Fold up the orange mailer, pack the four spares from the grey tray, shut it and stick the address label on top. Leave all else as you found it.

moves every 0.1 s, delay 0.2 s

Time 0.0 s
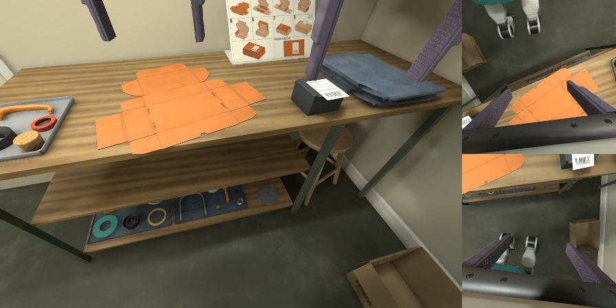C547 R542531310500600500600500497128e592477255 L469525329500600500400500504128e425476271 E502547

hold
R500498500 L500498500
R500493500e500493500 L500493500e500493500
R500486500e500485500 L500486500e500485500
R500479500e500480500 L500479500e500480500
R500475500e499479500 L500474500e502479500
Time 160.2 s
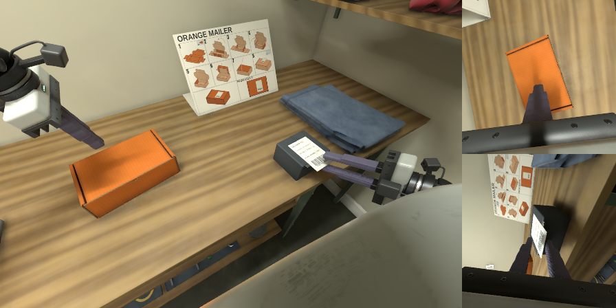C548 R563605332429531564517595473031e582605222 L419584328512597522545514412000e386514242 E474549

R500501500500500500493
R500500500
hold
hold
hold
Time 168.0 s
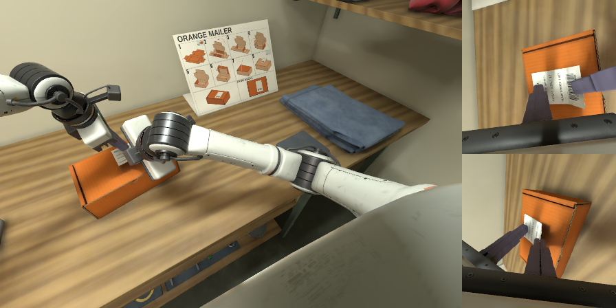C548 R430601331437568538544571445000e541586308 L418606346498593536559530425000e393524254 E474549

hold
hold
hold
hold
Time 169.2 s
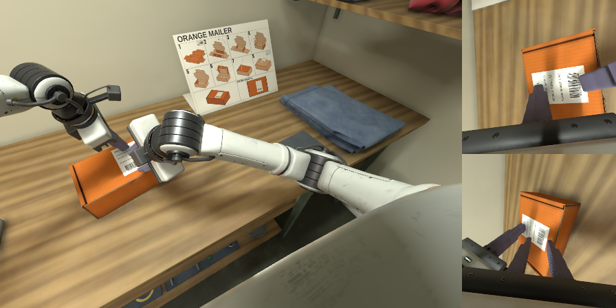C548 R437598327438569537545570444036e545586309 L418606346498593536559530425000e393524254 E474549

R528478533497500497500 L505488494e499488496
R529480534496500497500 L510488487
R531482535496500497500e517485509 L514495481
R530486535497500497500 L512505484
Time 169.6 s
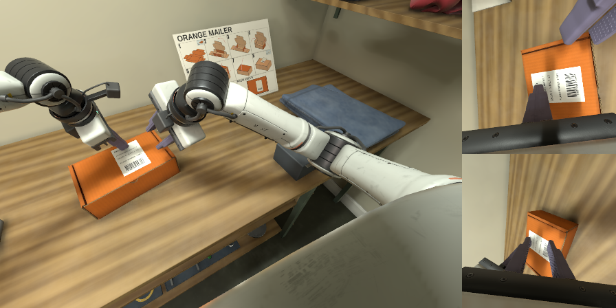C548 R449588340440573534547566441040e553579315 L420603344498593536559530425000e393522253 E474549

R529489533497500497500 L507509492
R526493530497500498500 L502511497
R522496526498501498500 L501511499
R519497523498501498500 L501507500
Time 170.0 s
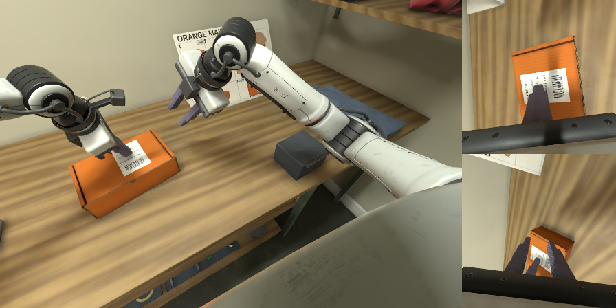C548 R462582355443577529550561438040e560572318 L424605339498593536559530425000e391520251 E474549

R518498521498500498500
R512499514 L503497497
L505488494
L510488487
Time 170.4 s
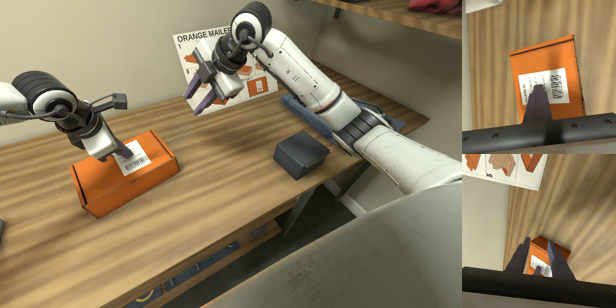C548 R471581364445579527551557436040e565568320 L424606339498593536559530425000e391521251 E474549

L515495481
L512505484
L507509492
L503511497
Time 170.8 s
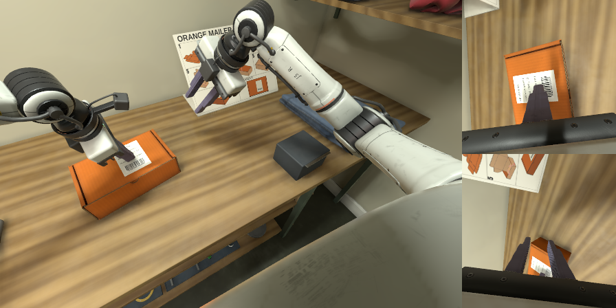C548 R471581365445579527551557436040e565568320 L429603332498593536559530425000e390517249 E474549

L501511499
L500507500
R500501501
hold
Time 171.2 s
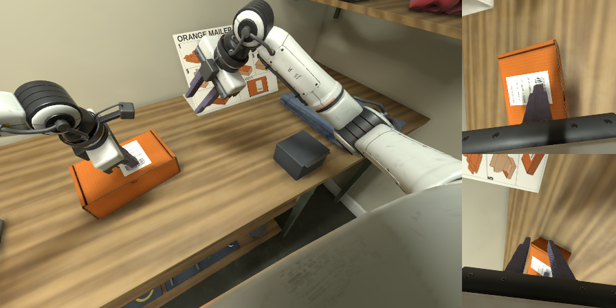C548 R471581365445579527551557436040e565568320 L430606331498593536559530425000e390518249 E474549

hold
hold
L498487499e500490496
L494470497499500500511
L483465490500500500500
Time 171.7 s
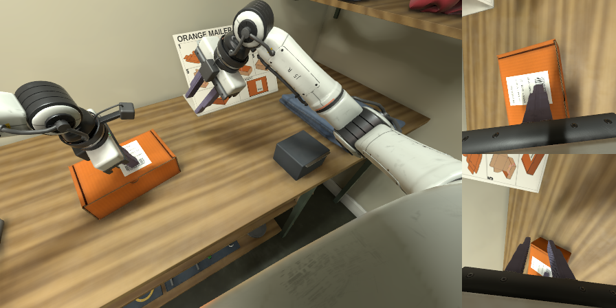C548 R471581365445579527551557436040e565568320 L430606331498593536559530425000e390518249 E474549

L471473480500500500523
L462480474
L458483472500500500512
L457485471
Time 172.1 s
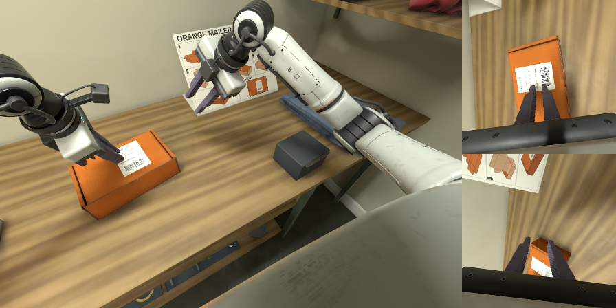C548 R471581365445579527551557436040e565568320 L423594326498593536559530425023e385512240 E474549

L457485470499500500513e482500457
L457485470e485501457
L456484471500500500512e487506457
L456485470e490508459
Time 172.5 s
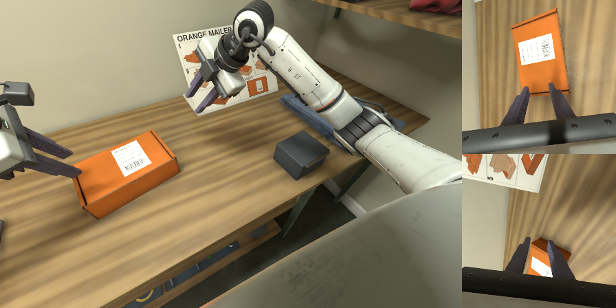C548 R471581365445579527551557436040e565568320 L404587314498593536559530425048e376513221 E474549

L459486473
L475491484
R500500500 L492497494
hold
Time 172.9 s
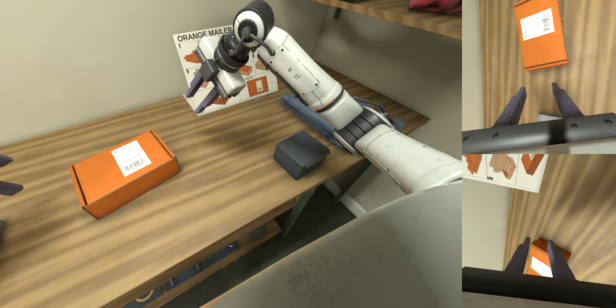C548 R471581365445579527551557436040e565568320 L385580301499593537559531425060e371516203 E474549

hold
hold
hold
hold
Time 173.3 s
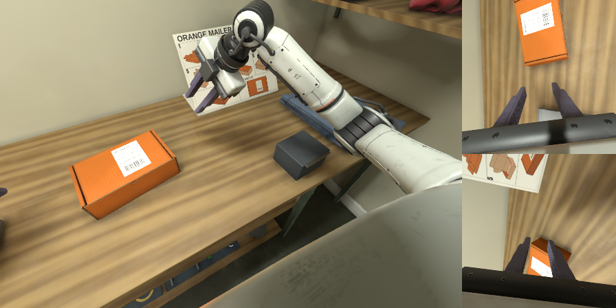C548 R471581365445579527551557436040e565568320 L383579300498593536559530425060e370516201 E474549

hold
hold
hold
hold
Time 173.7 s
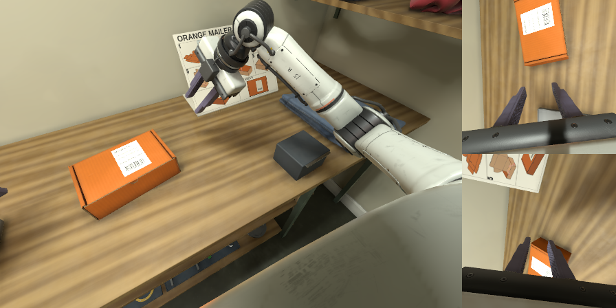C548 R471581365445579527551557436040e565568320 L383579300498593536559530425060e370516202 E474549

hold
hold
hold
hold
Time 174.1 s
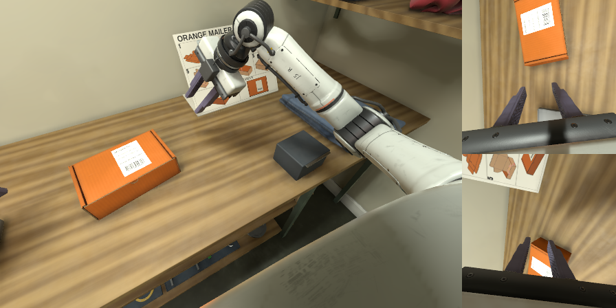C548 R471581365445579527551557436040e565568320 L383579300498593536559530425060e370516202 E474549

done
